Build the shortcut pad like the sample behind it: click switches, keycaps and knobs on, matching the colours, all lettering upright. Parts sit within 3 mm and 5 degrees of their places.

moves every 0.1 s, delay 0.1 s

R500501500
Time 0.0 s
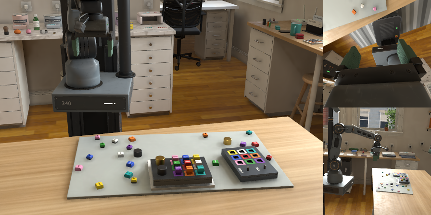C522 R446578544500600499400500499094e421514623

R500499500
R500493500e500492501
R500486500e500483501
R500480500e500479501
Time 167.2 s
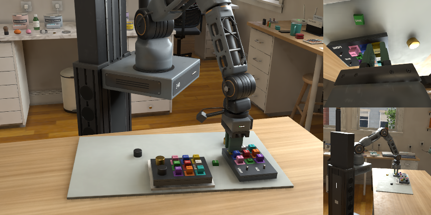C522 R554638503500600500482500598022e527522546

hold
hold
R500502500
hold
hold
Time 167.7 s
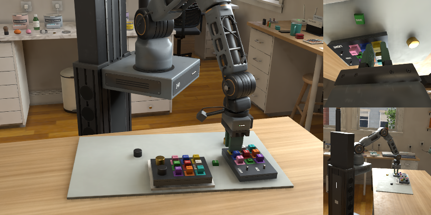C522 R554638503500600499482501598020e527522546

hold
R498494499
R495488497500502500510
R483490489500507500500
R471497481500511500500
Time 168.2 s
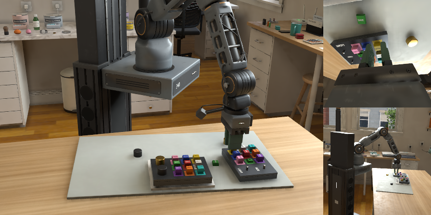C522 R552634502500600499485501599021e524519547

R470506480500511500500
R476513484500509500500
R487516492500505500500
R496516497
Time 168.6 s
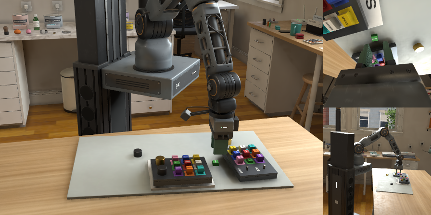C522 R540637495501600500499500600030e519522542

R500511499
R501506501
R500503501
hold
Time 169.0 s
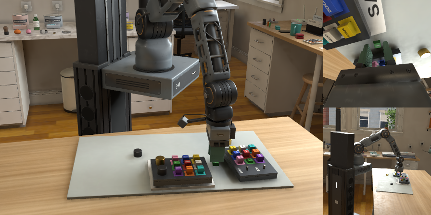C522 R540641494501600500500500600030e519524540

R500501500
hold
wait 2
R500507500
R500513500
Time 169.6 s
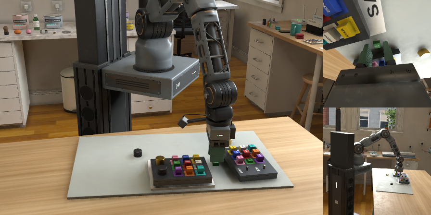C522 R540641494501600499500501600030e520525540

R500514499
R500510499
R500505500
hold
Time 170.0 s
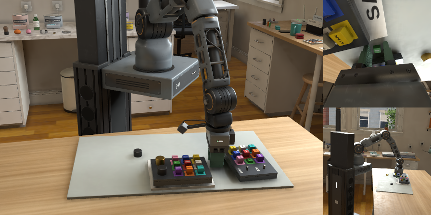C522 R540646494501600500500500600030e520528539

R501501500500500500470
hold
R500501500
hold
